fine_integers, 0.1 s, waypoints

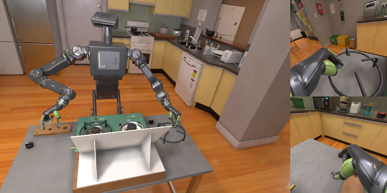R 496 -367 111, 55 -1 -84, 16 -98 12, 41, tips 15 7 125, 15 82 125, 6 43 75, -10 40 66, -22 39 59. L 609 382 124, 51 -11 -85, -58 -77 -25, 0, tips 16 -46 122, 24 -50 125, 5 -44 121, -11 -44 56, -22 -42 50. Camera 1334 -94 799, -82 28 -50, 26 96 11
49627,-36693,11118,29301,2934,8755,4095,1479,663,12475,1493,8175,12540,573,4343,7457,-979,4007,6626,-2165,3942,5933,60919,38151,12407,-27646,10294,-8326,0,1587,-4594,12214,2432,-5044,12516,532,-4400,12068,-1069,-4394,5611,-2218,-4175,5046

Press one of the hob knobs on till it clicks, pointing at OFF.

49978,-43206,7955,29800,442,8464,2418,1566,1706,12380,1577,7539,12471,567,4341,7457,-979,4006,6486,-2158,3947,5908,55017,34759,14734,-27665,10755,-8275,0,2059,-7620,10270,1793,-3039,11460,464,-3513,11453,-1079,-4372,5561,-2180,-4175,5041
